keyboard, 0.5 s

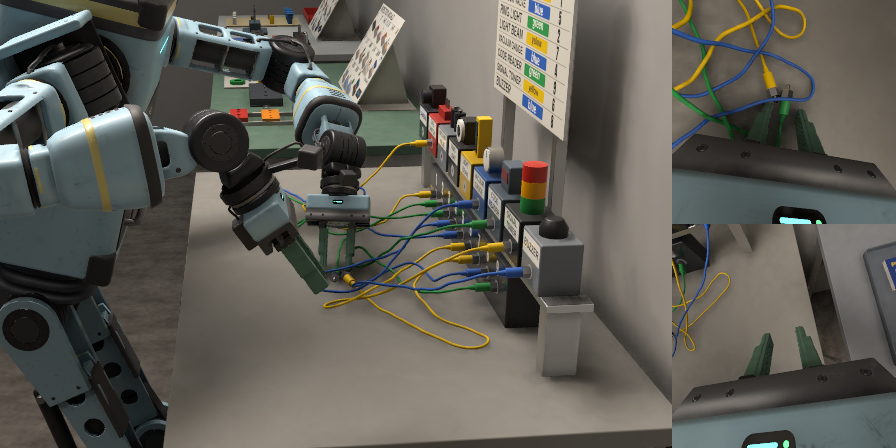R -25 457 1098, 55 83 4, 9 -1 -100, 33. L 0 630 1565, -5 82 -57, -100 0 8, 33. Base. Camera 649, 0 33 94, 100 0 0

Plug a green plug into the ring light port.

L> x17
